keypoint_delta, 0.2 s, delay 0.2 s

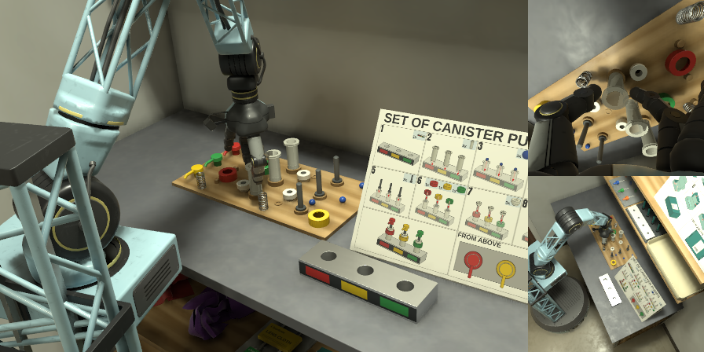R -94 700 1333, 0 100 -1, -29 1 96, 45, tips 0 -35 176, 30 124 157, 0 33 178, -30 124 157. Camera 1637, -5 48 88, 100 10 0

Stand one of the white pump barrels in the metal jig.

R500502500496501515505501486t500509500i500501499m500492500r500501499
